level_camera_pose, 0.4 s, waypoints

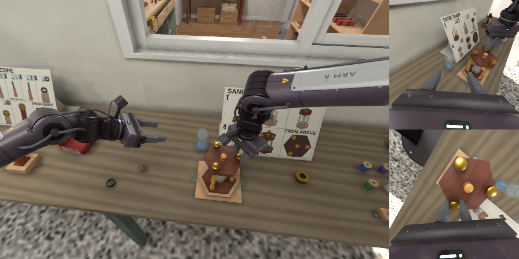R 152 509 347, 0 100 0, -59 0 81, 24. L -122 445 404, 74 53 41, 48 0 -88, 64. Base. Head 6 47. Camera 1518, 0 73 68, 100 0 0
R538627337500600500441500581024 L469611351574553541548500412064 B500500500 E500500

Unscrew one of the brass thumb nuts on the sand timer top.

R538627336500600500473500596039
